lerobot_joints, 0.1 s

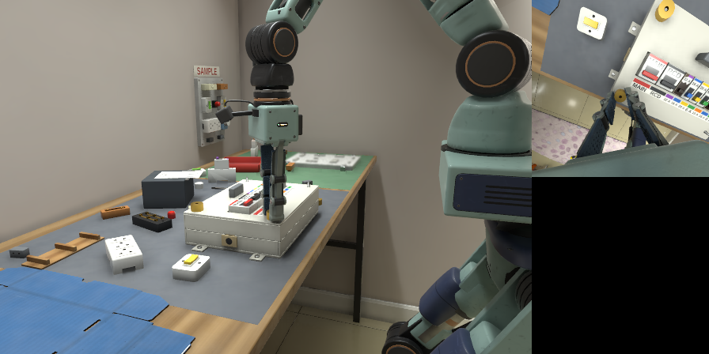R joints 18 32 49 126 -39 39 -162, 382 154 873, 0 0 -100, 65 -76 0, 23. Torso joints 339. Base. Camera 140 797 1093, 36 -90 -23, -93 -36 -2
{"j1.pos": 18.4, "j2.pos": 31.8, "j3.pos": 49.2, "j4.pos": 125.7, "j5.pos": -39.2, "j6.pos": 38.9, "j7.pos": -162.4, "grip.pos": 17, "t1.pos": 339.2, "forward.pos": 0.0, "left.pos": 0.0, "turn_left.pos": 0.0}

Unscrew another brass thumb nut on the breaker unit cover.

{"j1.pos": 18.8, "j2.pos": 32.1, "j3.pos": 49.5, "j4.pos": 125.9, "j5.pos": -38.7, "j6.pos": 38.9, "j7.pos": -162.9, "grip.pos": 9, "t1.pos": 339.2, "forward.pos": 0.0, "left.pos": -0.1, "turn_left.pos": 0.0}
